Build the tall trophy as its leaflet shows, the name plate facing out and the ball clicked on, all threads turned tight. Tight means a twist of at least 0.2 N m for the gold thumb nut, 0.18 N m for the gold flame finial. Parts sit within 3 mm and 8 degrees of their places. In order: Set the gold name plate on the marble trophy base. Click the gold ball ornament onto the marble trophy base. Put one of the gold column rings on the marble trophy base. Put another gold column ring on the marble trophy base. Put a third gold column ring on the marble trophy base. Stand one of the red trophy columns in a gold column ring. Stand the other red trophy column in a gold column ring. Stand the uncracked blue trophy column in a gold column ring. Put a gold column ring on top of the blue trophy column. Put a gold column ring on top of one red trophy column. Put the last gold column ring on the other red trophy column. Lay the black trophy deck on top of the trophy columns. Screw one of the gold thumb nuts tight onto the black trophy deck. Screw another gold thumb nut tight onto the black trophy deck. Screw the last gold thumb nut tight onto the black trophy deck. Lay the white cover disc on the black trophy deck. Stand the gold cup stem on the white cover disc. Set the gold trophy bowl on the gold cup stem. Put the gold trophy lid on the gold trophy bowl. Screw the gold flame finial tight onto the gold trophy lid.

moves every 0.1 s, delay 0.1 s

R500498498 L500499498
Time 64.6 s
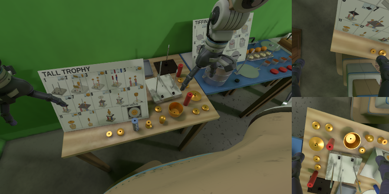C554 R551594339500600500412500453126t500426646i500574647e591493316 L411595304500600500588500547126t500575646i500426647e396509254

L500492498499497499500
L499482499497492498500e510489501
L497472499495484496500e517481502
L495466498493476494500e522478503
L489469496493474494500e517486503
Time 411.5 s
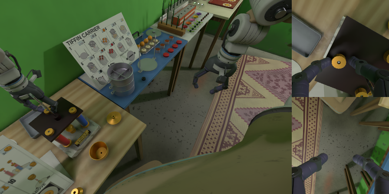C554 R558600334492600502409491540045t500469646i500531647e612524315 L404611316500600500600500497036t500526645i500474646e405519263

Li500498500
L499498498
L499497498
L500490498
L499483497500499500500
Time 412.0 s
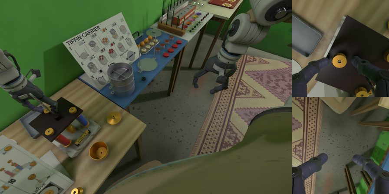C554 R558600334492600502409491540045t500469646i500531647e613524315 L403610316500600500600500497039t500528646i500472646e405518263

L496480494499496500500
L493482489498491500500
L486489483497483500500
L481498478496475499500
L477505474495470498500
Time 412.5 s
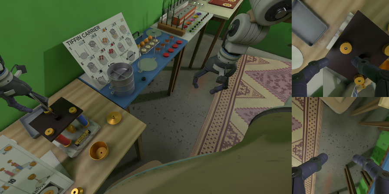C554 R558600334491600502409491540045t500469646i500531647e612524315 L398603310501600496598500521039t500528646i500472646e400514259

L477508472495468498500
L477509472495468498500
L476508473495468497500
L475509473495467496500
L474509475496467496500
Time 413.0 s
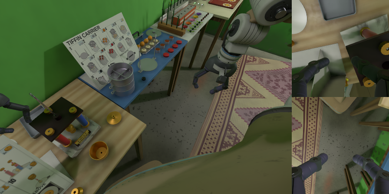C554 R558600334491600502409491540045t500469646i500531647e613524315 L385608297511599491569499573039t500528646i500472646e388519251

L473509476497467496500
L471509479497468496500
L469510482498468495500
L467510485499467495500
L466509488499468495500
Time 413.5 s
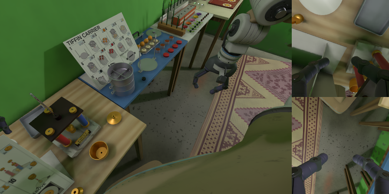C554 R558600334491600502409491540045t500469646i500531647e613524315 L370614287524597497515500599039t500528646i500472646e379527243

L466509491500468495500
L466510494501467495500
L466511494501467495500
L468513495502468496500
L469516495503467496500
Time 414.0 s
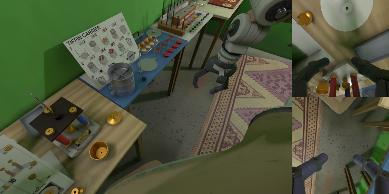C554 R558600334492600502409491540045t500469646i500531647e613524315 L352620285530594514456501590039t500528646i500472646e379540244

L471520495504467496500
L475523496504468497500
L480528497505467497500e495523486
L485530497505468498500e492518481
L489527498505471499500e494516484
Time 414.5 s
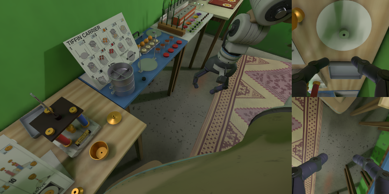C554 R558600334492600502409491540045t500469646i500531647e613524315 L340632284524591535416501554039t500528646i500472646e377551239

L494523499504475500500e503516496
L499518498503481500500e508513506
L503513498502487499500e508508509
L503506499e504503505
Le501500501
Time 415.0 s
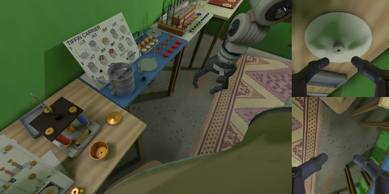C554 R558600334492600502409491540045t500469646i500531647e613524315 L337643284510588546402500521039t500528646i500472646e378558237

L502498499500500500500
hold
L502499499
L502508500e496506491
L503517500500500501500e494512482
L502516498e494511483
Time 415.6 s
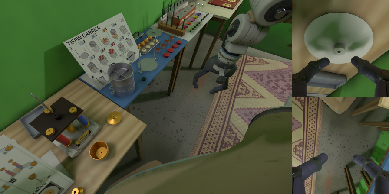C554 R558600334492600502409491540045t500469646i500531647e613524315 L338645284510588546402501521039t500528646i500472646e378559236

L502509498e498507491
hold
L502500499
hold
hold
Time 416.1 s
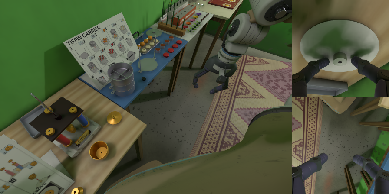C554 R558600334492600502409491540045t500469646i500531647e613524315 L338650284510589546402500521039t500528646i500472646e376562231

hold
hold
L502497499
L503497500
hold
hold
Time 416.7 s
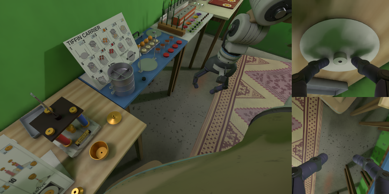C554 R558600334492600502409491540045t500469646i500531647e613524315 L338650285510588546402500521039t500528646i500472646e377562232

hold
Lt500490500i500511500
Lt500495499i500507499
Lt500497500i500503500
Lt500496500i500504500
Lt500497501
Lt500496500
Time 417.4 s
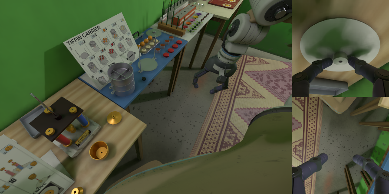C554 R558600334492600502409491540045t500469646i500531647e613524315 L338650285510588546402500521023t500520646i500480646e377562232

Lt500496499i500506498
Lt500488495i500517493
Lt500482492i500527488
Lt500484493i500524489
L502493499501499500500t500484493i500525489e496498495
L503484499500499499500e490496482
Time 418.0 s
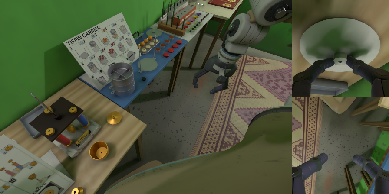C554 R558600334492600502409491540045t500469646i500531647e613524315 L338650285510588546402500521019t500518645i500482646e377562232

L503468498i500524490e484495465
L502451497500499500500
L502442497501498501500
L505441499501498500500
L509441502
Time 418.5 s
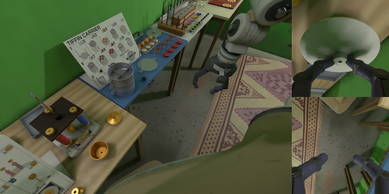C554 R558600334492600502409491540045t500469646i500531647e613524315 L339629285507588546402499518019t500518645i500482646e368557212

L512442503500498499500e492475494
L516445504e494473494
L522446505500498499500t500485494i500523490e493469496
L527450507500498498500e496471499
L533452510500498498500e498471502
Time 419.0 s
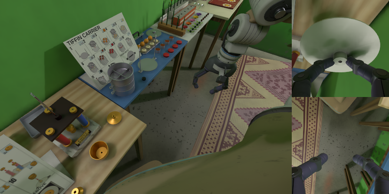C554 R558600334492600502409492540045t500469646i500531647e613524315 L346600287505588547401498514019t500518645i500482646e365543208

L539458512e499474507
L544464513500499499500e500476508
Re499500501 L547469514500498499500e502475512
L549471515499498499500e504472517
L549472515499498499500e506472521
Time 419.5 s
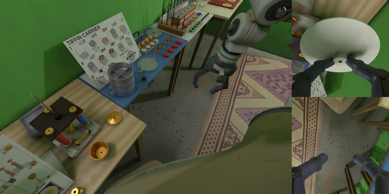C554 R558600334492600502409492540045t500469646i500531647e613524315 L367580294504588547401499510019t500518645i500482646e365530212

L550473515500498499500e509469522
L548474514e512466522
L549472515500499499500e516463524
L550473515500498499500e520461525
L550476515500498499500e524461524
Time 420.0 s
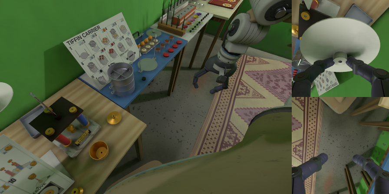C554 R558600334492600502409492540045t500469646i500531647e613524315 L393566303503588547400499507019t500518645i500482646e372511223

L548482514500498499500e526465523
L543491512e526471521
L532501509e520483517
L517509504500499500500e509496512
L506511501e502503507
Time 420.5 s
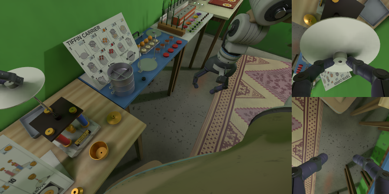C554 R558600334492600502409491540045t500469646i500531647e612524315 L414562309501588547400500504019t500518645i500482646e383499233

L502508499
L500504498
hold
L500499498
hold
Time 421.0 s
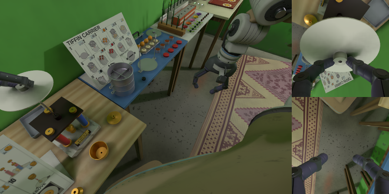C554 R558600334492600502409491540045t500469646i500531647e613524315 L415566310501588547400500503019t500518645i500482646e383500234

hold
hold
hold
L498499498
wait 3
L500505499499500499500
L500510499498500499500
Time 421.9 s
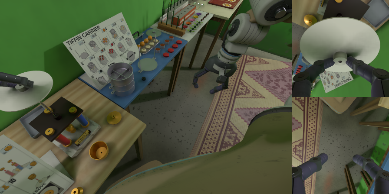C554 R558600334492600502409491540045t500469646i500531647e613524315 L415566309501588547400500503019t500518645i500482646e382500233

L499509499499500499500
L499505499
L500504498
L500503498
L499503498
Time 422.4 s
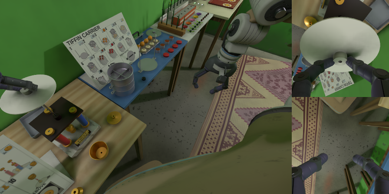C554 R558600334492600502409491540045t500469646i500531647e613524315 L415571310502589545400501503019t500518645i500482646e382503235

L499502498
L500501498
hold
hold
hold
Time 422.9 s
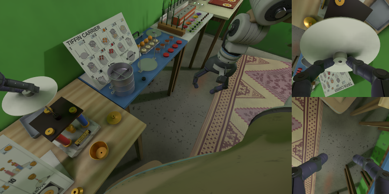C554 R558600334492600502409491540045t500469646i500531647e613524315 L415572310502589545400501503019t500518645i500482646e381503235

L499510499
L499523499
L500535499
L500541498500500500500
L500545498
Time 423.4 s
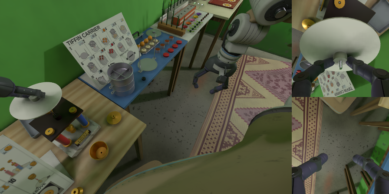C554 R558600334492600502409491540045t500469646i500531647e613524315 L415583310502589545400501503019t500518645i500482646e379511238

L500545498e497525509
L500538498
L500529498
L500518498
L500509498
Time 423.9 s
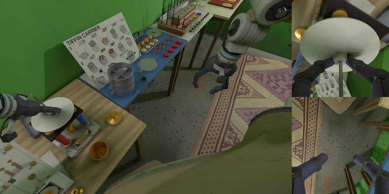C554 R558600334492600502409491540045t500469646i500531647e613524315 L415603310502589545400501503019t500518645i500482646e378522241

L499503498
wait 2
Lt500489496i500518493
Lt500496499i500506498
Lt500501500i500499500
L500499499t500503500i500497500
Lt500505500i500495500
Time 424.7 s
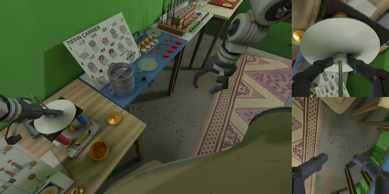C554 R558600334492600502409491540045t500469646i500531647e613524315 L415605310502589545400501503022t500519645i500480646e378522241

Lt500506500i500495500
Lt500507500
Lt500506501
Lt500503501
L500498498t500500501
